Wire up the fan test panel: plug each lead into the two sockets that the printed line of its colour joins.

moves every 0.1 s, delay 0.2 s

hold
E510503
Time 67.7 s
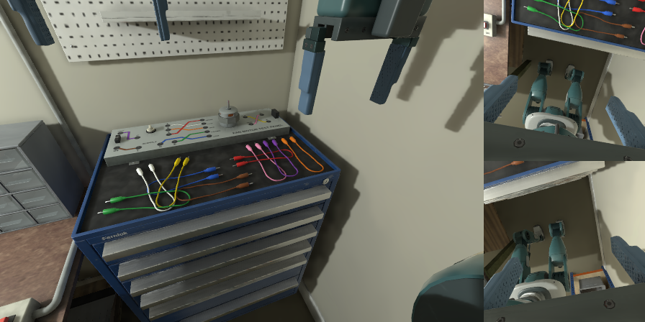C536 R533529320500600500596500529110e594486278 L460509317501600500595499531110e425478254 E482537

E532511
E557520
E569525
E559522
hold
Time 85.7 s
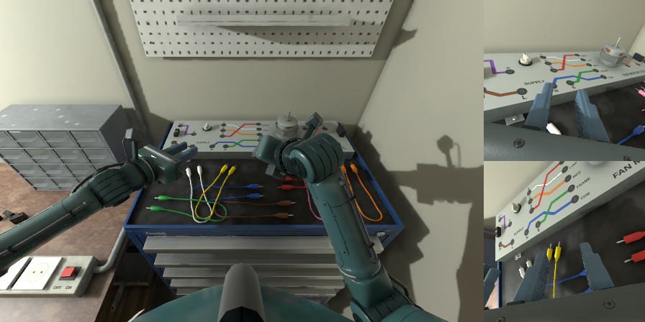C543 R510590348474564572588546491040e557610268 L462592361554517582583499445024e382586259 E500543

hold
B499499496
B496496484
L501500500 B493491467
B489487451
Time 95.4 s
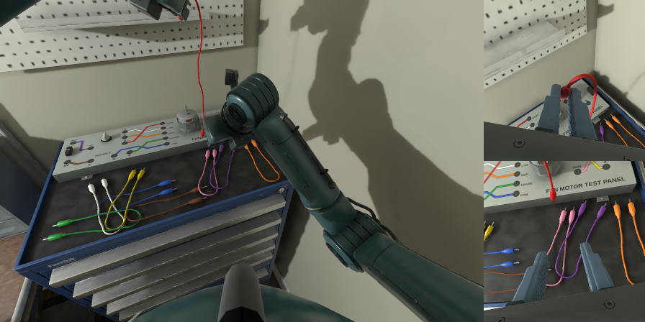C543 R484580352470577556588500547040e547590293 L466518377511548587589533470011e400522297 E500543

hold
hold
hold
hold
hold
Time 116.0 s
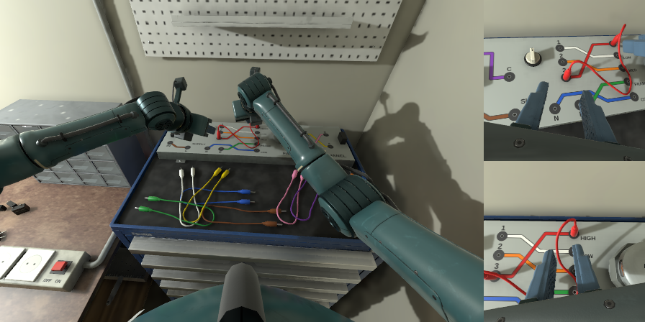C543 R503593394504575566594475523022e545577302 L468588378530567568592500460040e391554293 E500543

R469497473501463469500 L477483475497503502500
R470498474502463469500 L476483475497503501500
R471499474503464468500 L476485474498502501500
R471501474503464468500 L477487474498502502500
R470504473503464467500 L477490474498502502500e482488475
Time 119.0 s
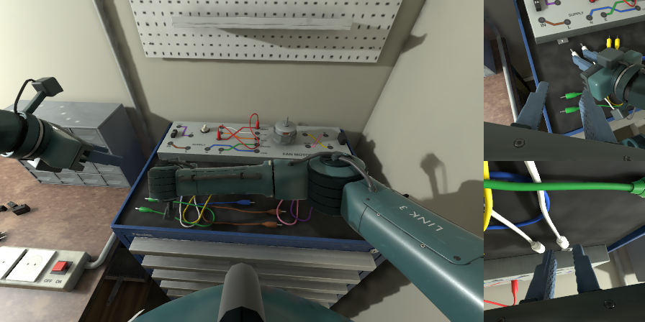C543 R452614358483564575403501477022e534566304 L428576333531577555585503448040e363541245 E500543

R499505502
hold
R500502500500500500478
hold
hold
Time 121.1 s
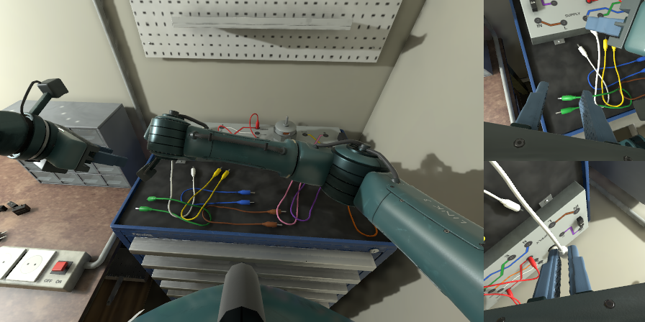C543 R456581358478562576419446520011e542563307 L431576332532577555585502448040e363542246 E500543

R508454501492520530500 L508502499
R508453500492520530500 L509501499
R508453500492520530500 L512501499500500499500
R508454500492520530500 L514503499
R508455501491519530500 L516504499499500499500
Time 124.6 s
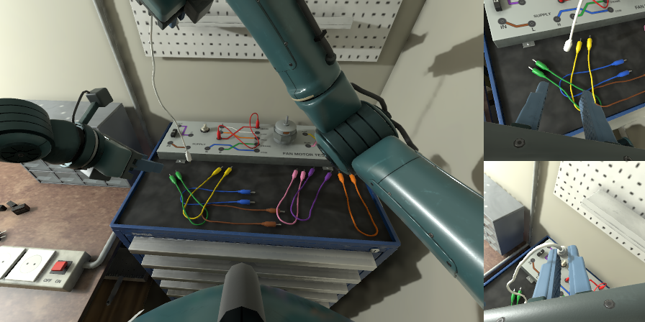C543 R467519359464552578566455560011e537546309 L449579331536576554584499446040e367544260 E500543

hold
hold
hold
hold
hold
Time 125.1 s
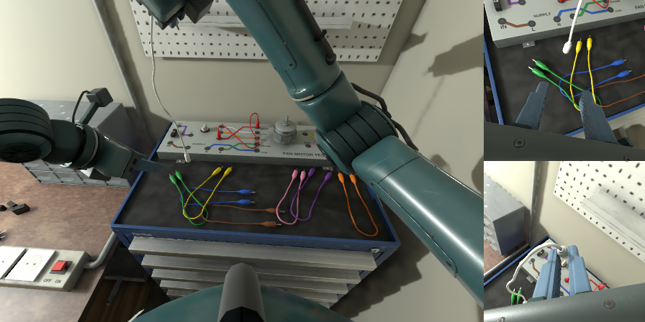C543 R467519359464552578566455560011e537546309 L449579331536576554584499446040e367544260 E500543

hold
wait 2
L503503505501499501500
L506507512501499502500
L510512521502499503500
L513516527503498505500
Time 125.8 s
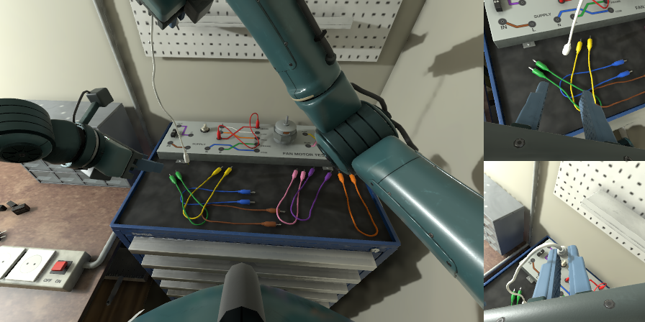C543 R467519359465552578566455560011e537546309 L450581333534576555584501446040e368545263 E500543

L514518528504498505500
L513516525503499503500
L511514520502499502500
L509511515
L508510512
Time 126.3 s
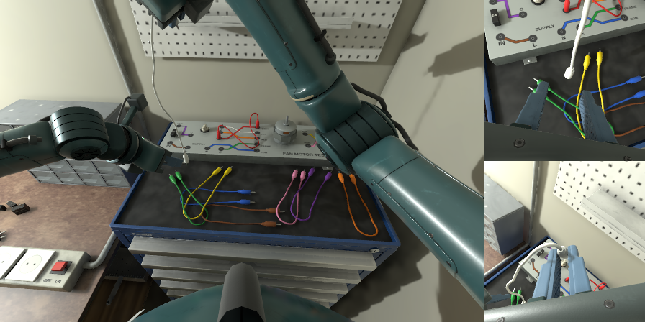C543 R467519359465552578566455560011e537546309 L456588345528576559585508448040e376550277 E500543

L507509511
L505507509
L504505505
hold
hold
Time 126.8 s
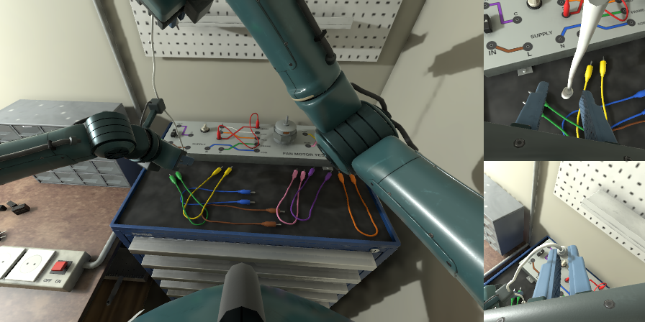C543 R467519359464552578566455560011e537546309 L460593351527576559586509449040e380553281 E500543

L500500500
L500500500500500500460
hold
hold
hold
hold
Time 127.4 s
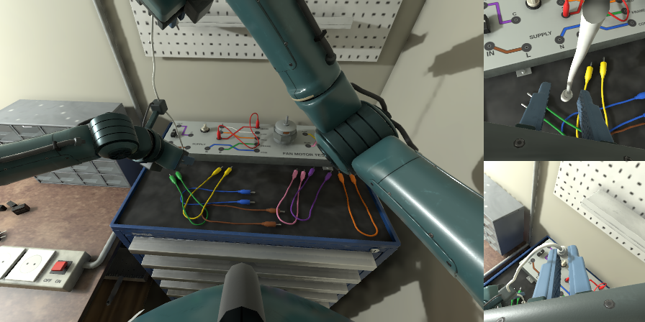C543 R467519359464552578566455560011e537546309 L460593352527576560586509449026e380553281 E500543

hold
hold
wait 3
R504506503498502501500 L501498505
R510514508496504502500 L503495512
R518526516493506504500 L505492522499500500500
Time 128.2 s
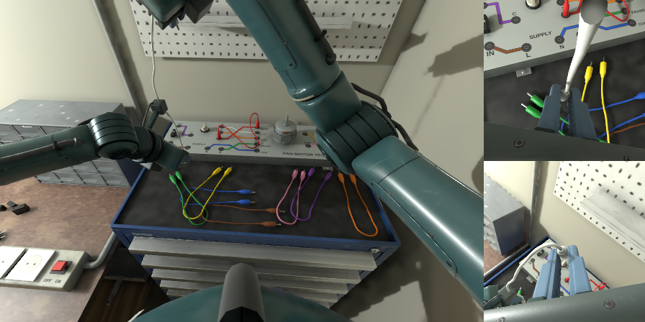C543 R467519359465552578566455560011e537546309 L460593352527576559586509449011e380553282 E500543

R525535521491509505500 L507489529
R529542524490511505500 L508487534499499499500
R530544525490512504500 L508486535499499499500e519492520
R530544525489513505500 L508487536
R531544525490514505500 L508488537499500500500
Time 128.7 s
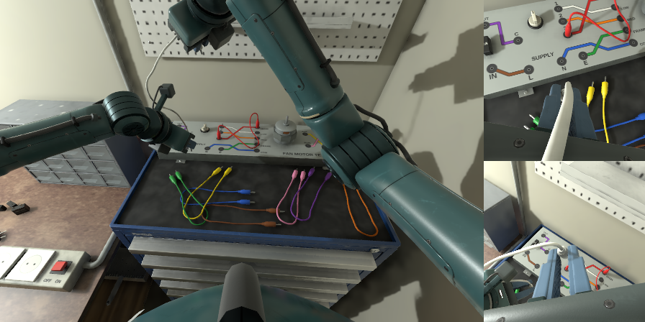C543 R480538369473562574579471553011e543558309 L464587367528577558586507449011e388551290 E500543

R531545525490514505500 L509490537499500499500
R530545525491514505500 L510493536499500498500
R529545525492514505500 L510498536499500498500
R529545525492515505500 L511500537499501498500
R528546525492516506500 L511502537500501497500
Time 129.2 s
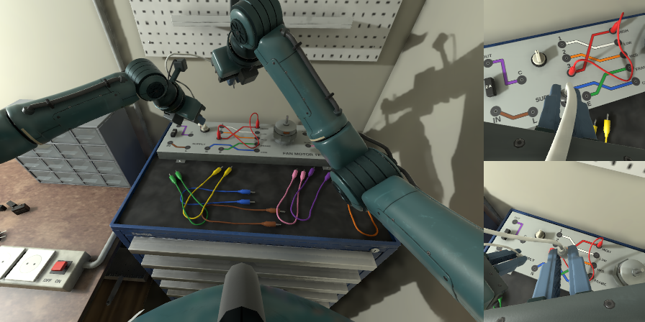C543 R496561383485572567593487535011e549568306 L468583387529577556586504449011e402549301 E500543

R528545524493516505500 L511503537500501497500
R525544524494514504500 L512506535500501497500
R520543523495512504500 L513510533500501498500
R512541520497508503500 L513519526
R504537517499505501500 L512525519500500499500
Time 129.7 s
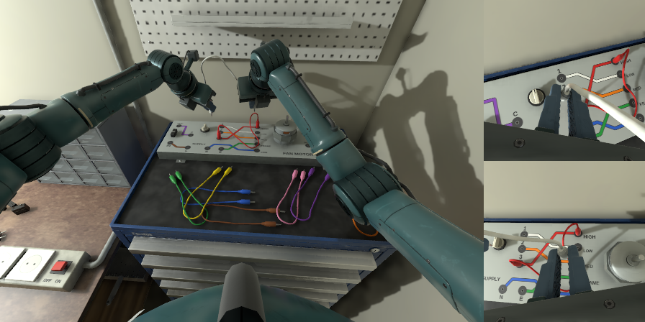C543 R509585395495580560599498510011e549572304 L475586405535576555585499447011e422550308 E500543

R499530512 L508527511
R498523506500500500500 L504524506
R498517502 L501517502
R499510500 L501511501
R499505500 L500505500
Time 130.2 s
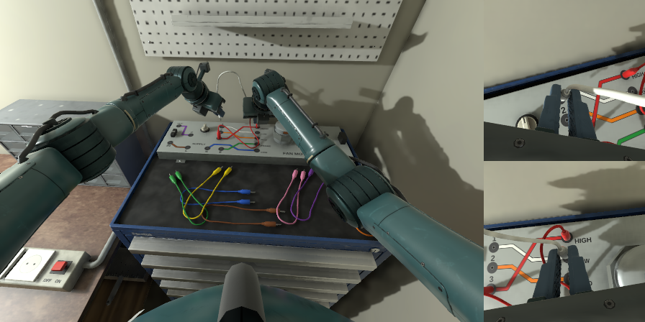C543 R510600401497580559600499506011e547573304 L479597411535576555585499447011e435554310 E500543

hold
hold
hold
hold
hold
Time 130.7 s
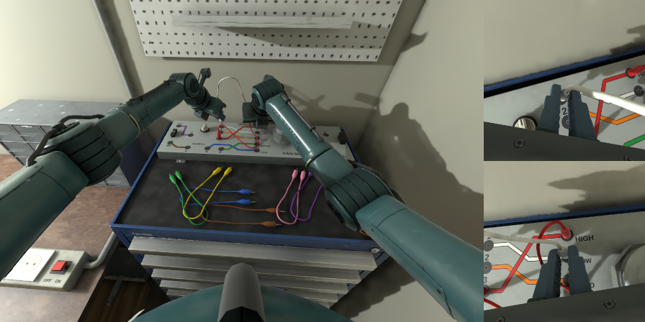C543 R510602401497580559600499506011e546574303 L479599411535576555585499447011e436554310 E500543

R500500500 L500501500
R501502499 L500502500
R501504499 L500504500
R501505500 L500505500
R500505500 L500507500
R500506500 L500507500
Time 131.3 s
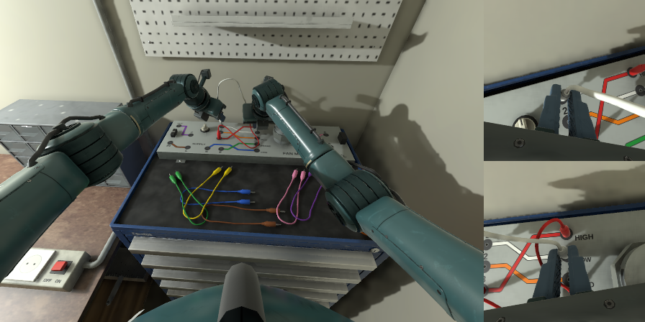C543 R510603401497580559600499506011e547575303 L479601411535576555585499447011e436555310 E500543

R500506500 L501506500
R500505500 L501504500
L500504500
hold
hold
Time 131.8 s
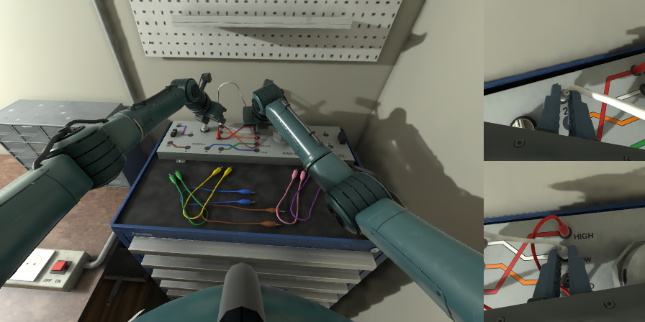C543 R510605401497580560600499506011e547575303 L479603411535576555585499447011e437556310 E500543

hold
R500503500 L499506500499500501500
R500504500 L499510500
R500505500 L499514500498500502500
L499517500497500502500
R500506500 L499518499
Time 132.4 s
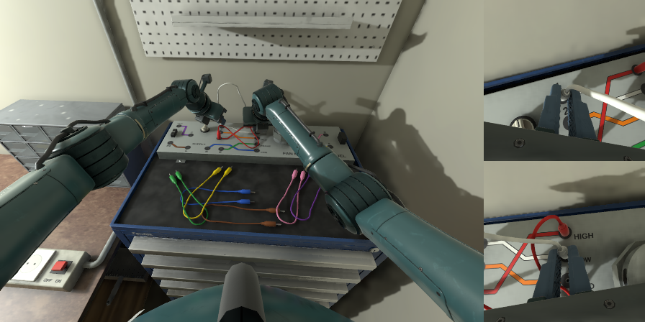C543 R510605401497580560600499506011e547576303 L479604412535576555585499447010e439556310 E500543

R500508500 L498518499
R500513500497500500500 L498514498
R500518500496500500500 L498508499
R500518500496500500500 L498505499498500501500
R500519499496500500500 L499503499499500500500
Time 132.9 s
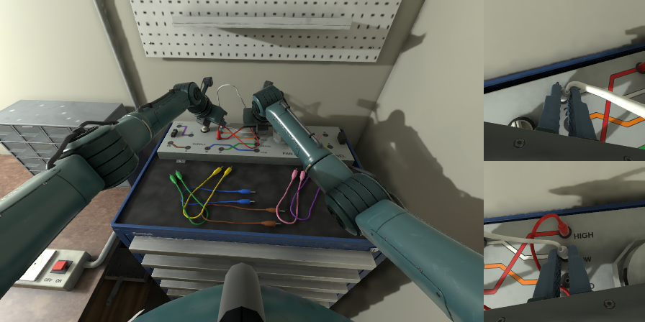C543 R510606401497580560600499506011e546576303 L479606412535576555585500447010e441556310 E500543

R500517499
R500511499 L499502499
R500505499498500500500 L499500499
R500499500500500500500 L499497499499500500500
R500498500
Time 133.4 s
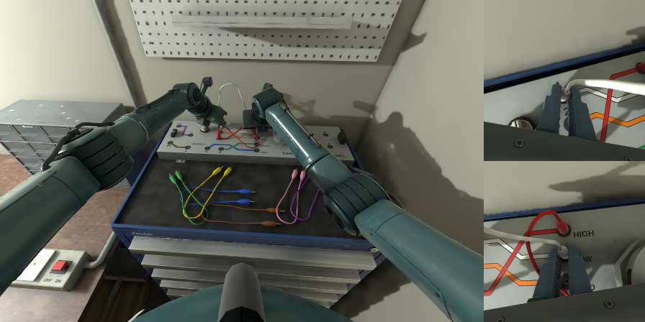C543 R510607401497580559600499506011e546576302 L479605412535576555585499447010e439557310 E500543

hold
hold
R500497500500500500529 L499497499500500500512
hold
hold
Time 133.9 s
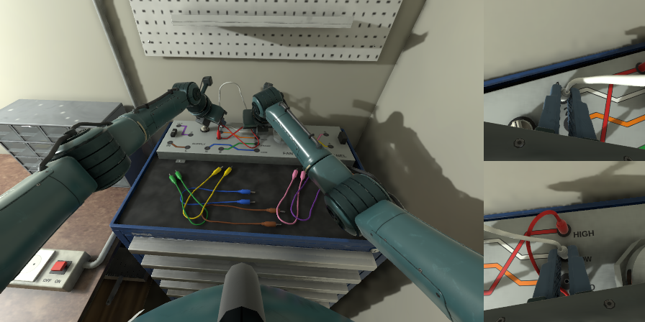C543 R510607400497581559600499506011e546576302 L479605411535576555585499447012e438557309 E500543

R500502499
hold
hold
R500498498 L499497499
R500494495 L497493497e487496501
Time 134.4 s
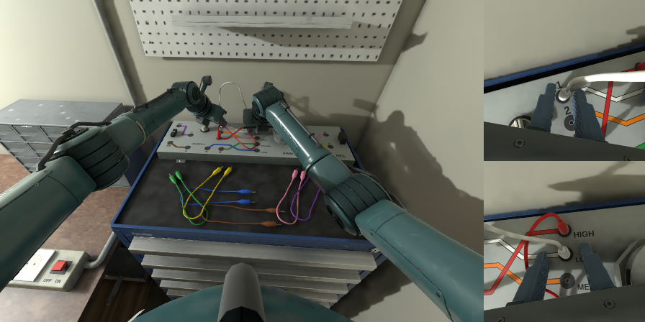C543 R510607401497580559600499506040e547576302 L479605411535576555585499447022e438557309 E500543

R500487489e510505498 L495485493
R501479483 L493477489
R498475477500500501500 L491474486500501502500
R493476473500500503500 L490475486502504506500
R484481468499500505500 L491480487504509512500
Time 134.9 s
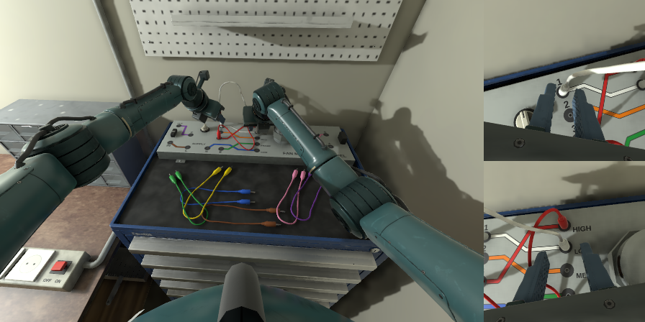C543 R510600395497580560600499506040e551579301 L476597408535576555585499447022e426553309 E500543

R472487463499501508500 L491488488506514520500
R463491459499501511500 L492493488507519527500
R458493456498500513500 L492496488507522531500e495483500
R457494456498500514500 L492496489506523532500
R456495456498500514500 L492496489505523533500
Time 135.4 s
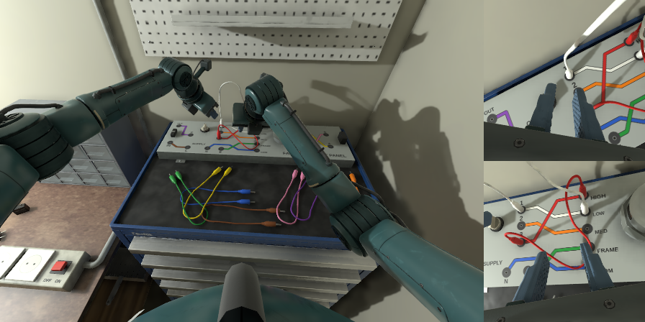C543 R498592376486580559599513505040e548588295 L472590401521580556565531430022e418547308 E500543

R458496456498500513500 L493498487503523533500
R460497455499500513500 L495500484502524534500
R467502453502499512500e491523474 L498506476501526535500
R477510451504499511500e502528467 L502513465501527537500e497487499
R485516450507499509500e511531461 L504519456500527539500e500487500
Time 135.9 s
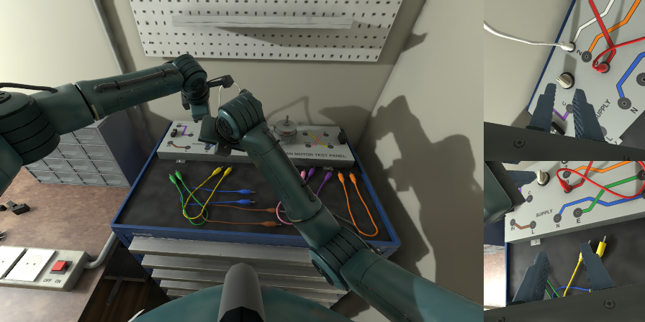C543 R474590350466574558592539505040e539598283 L468589392493581558493558419022e418540308 E500543

R488519449508498509500 L507521451499528540500e508488502
R490519449509497508500 L508522450497527540500
R491519451509498508500 L508522451495525540500
R493516458507498507500 L507519459495520534500
R495511470505499505500e517508477 L506514471495513525500
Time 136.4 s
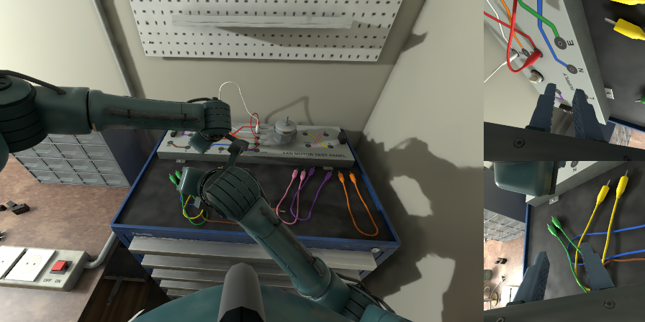C543 R468599324453558567584552514040e547613260 L471600367469568566424523440022e423534309 E500543

R497506484e513503493 L503508484497507514500
R498504494501499501500e507500500 L501504493498503506500
hold
R500500500500500500500
hold
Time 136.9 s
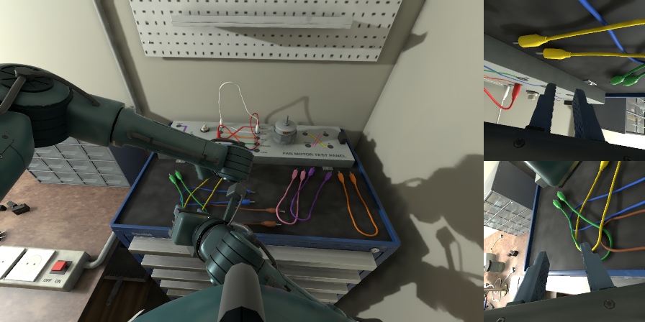C543 R466602315449552569581555518040e553615254 L473604359461563568413500450022e429534310 E500543

hold
B500500497
B500499488
B500497475
B501495461
B501494449
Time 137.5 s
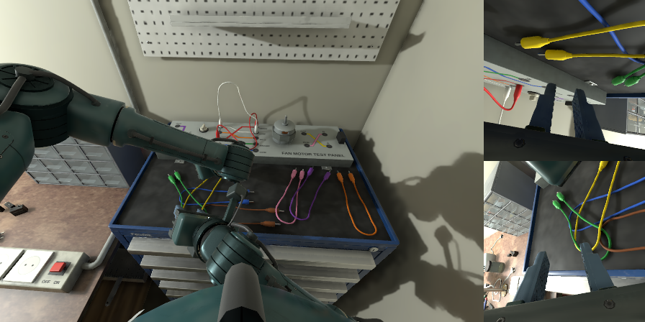C543 R467602315450552569582555518040e553615254 L473604359461563567413500450022e429534310 E500543

B501493439
B501492431
B501491426
B501491423
B501491423
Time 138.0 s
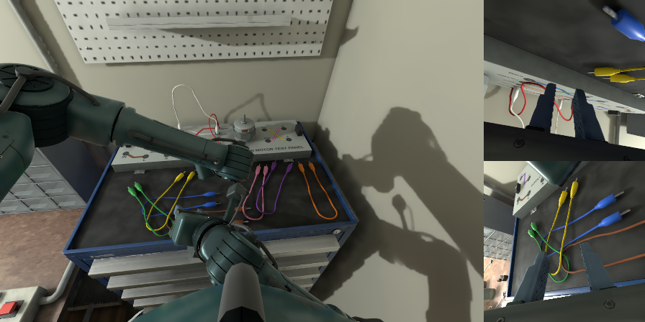C543 R467602315450552569582555518040e553615254 L473604359461563567413500450022e429534310 E500543

B501492424
B501492430
B501493436
B501494446
B501495456
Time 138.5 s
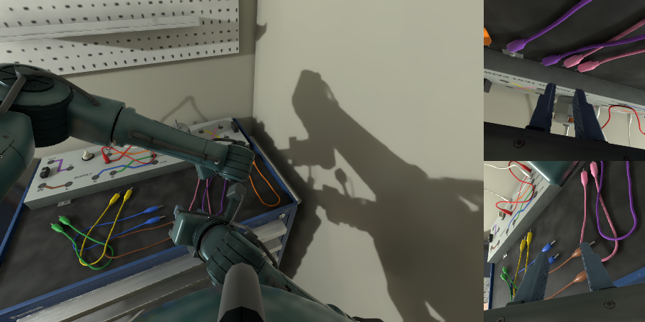C543 R467602315450552569582555518040e554615253 L473604359461563567413500450022e431534312 E500543

B501496469
B500498482
hold
hold
hold
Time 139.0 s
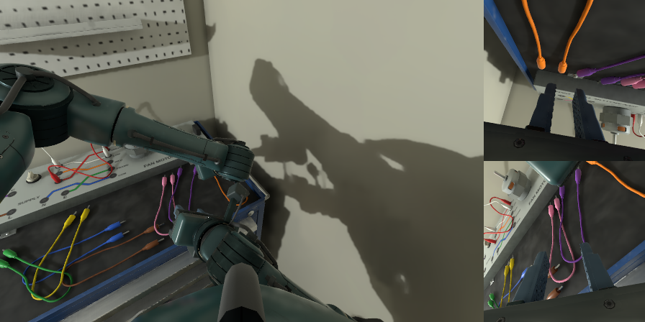C543 R466602315450552569581555518040e553615254 L473604359461563567413500450022e429534310 E500543

hold
hold
L499503503
L497506507500499500500
L495512512499498500500
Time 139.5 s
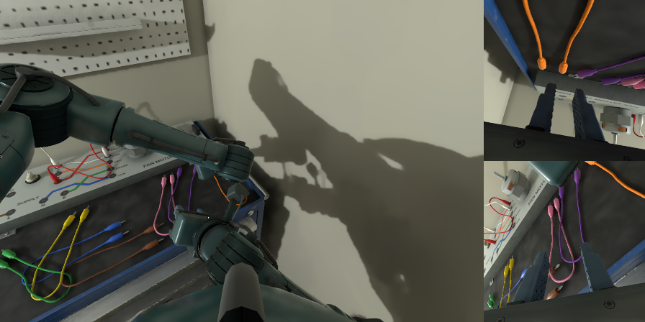C543 R467602315450552569582555518040e553615254 L473605359461563567413500450022e429534310 E500543

L495516515499498499500
L494517516499498499500
L495516514
L496514510
L497511506
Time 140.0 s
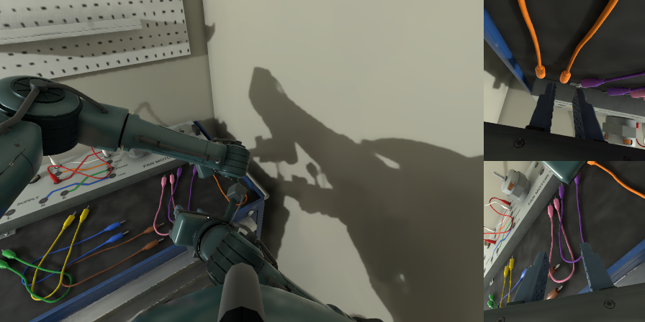C543 R467602315450552569582555518040e553615254 L470611366460564565415500447022e430540310 E500543

L498508503
L499505501
hold
hold
L500501500499500500478
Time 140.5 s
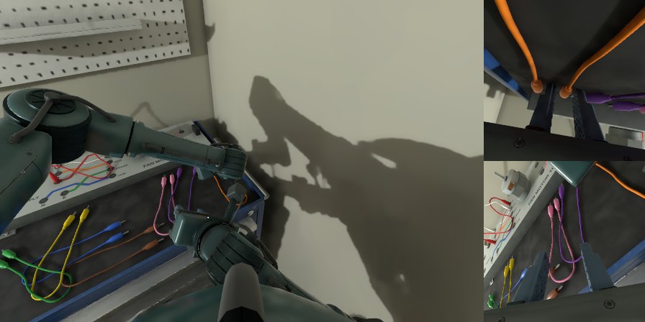C543 R467602315450552569582555518040e553615254 L469615368460564566415500447022e430542311 E500543

hold
hold
hold
hold
hold
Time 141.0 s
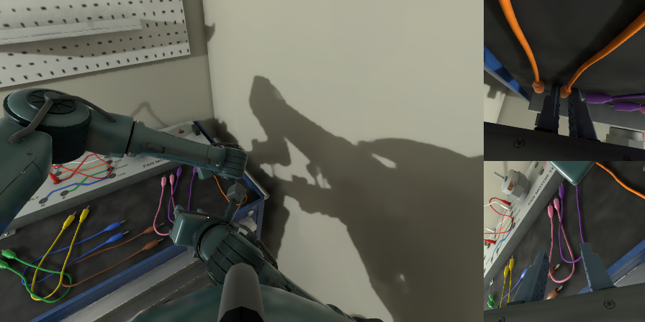C543 R467602315450552569582555518040e553615254 L469615368460564565415500447011e430542311 E500543

L499497500
L499491499500499499500
L500480499502498498500
R500499501500500499500 L500472497503496495500
R500498503500500497500 L498465497507492489500
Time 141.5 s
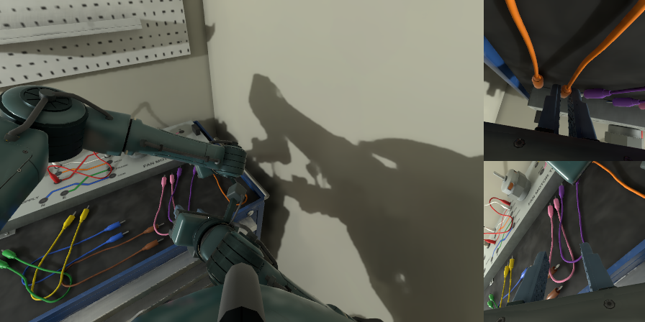C543 R467602315450552569582555518040e553615254 L469610368460564565416503446011e429540310 E500543

R500496505500500496500 L495460497511487483500e480481495
R500496505499500495500 L494457497514483477500e476482493
R500496506499500494500 L493455496516481474500
R500495506500499494500 L492455496516480472500
R500494506500499494500 L492455496516480471500
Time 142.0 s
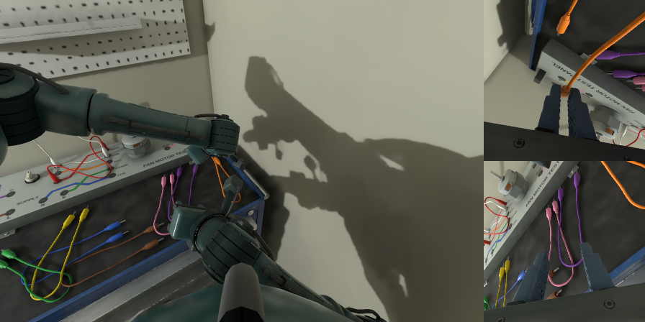C543 R467600318454557568586548518040e549614259 L466588365466563570442544431011e418531307 E500543

R501495507499500494500 L492455496515480471500
R500495507499500494500 L492455496514480471500
R500494508499500493500 L492455497514480471500e483492491
R501493509499499492500 L492455497514481470500e483491490
R501492511499499490500 L493455496513481470500
